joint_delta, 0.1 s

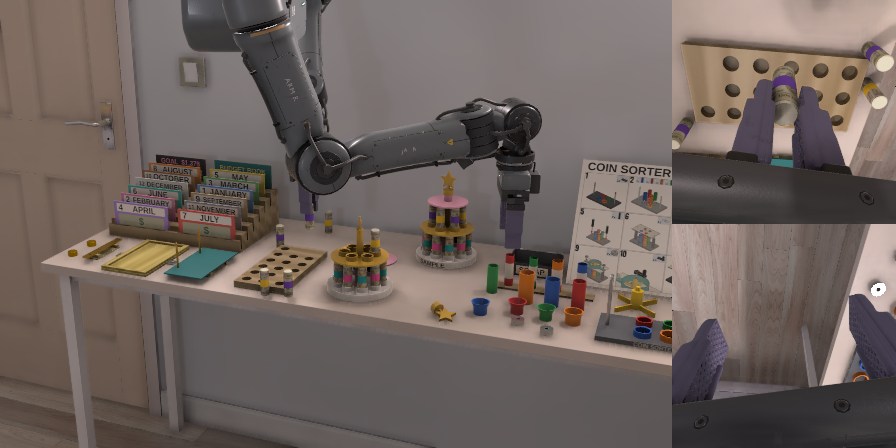R joints 13 -4 -21 89 6 -103 16, 483 -87 287, 0 0 -100, 0 100 0, 94. L joints -2 80 -84 122 -5 -41 -110, 57 361 181, 0 0 -100, -39 -92 0, 19. Torso joints 786. Base. Camera 309 -1626 824, -9 94 -32, 100 9 -1

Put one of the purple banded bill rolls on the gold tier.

L520493510513459482437498
